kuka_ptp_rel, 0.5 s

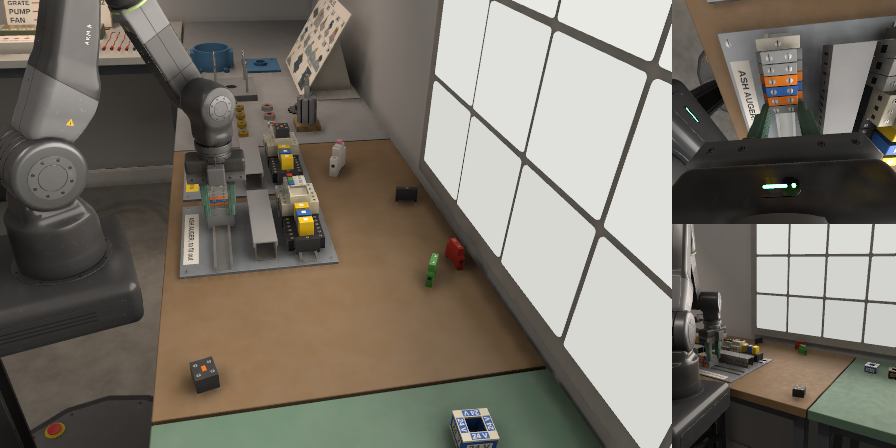R joints -20 30 123 0 26 123, 355 37 902, 0 0 -100, 97 -23 0, 37. Torso joints 492. Base. Camera 135 -936 1494, 37 76 -54, 90 -43 3

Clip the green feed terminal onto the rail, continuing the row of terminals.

PTP_REL {A1 0.59, A2 -2.57, A3 -0.76, A4 -0.01, A5 3.34, A6 -0.83}
GRIP(51.7)
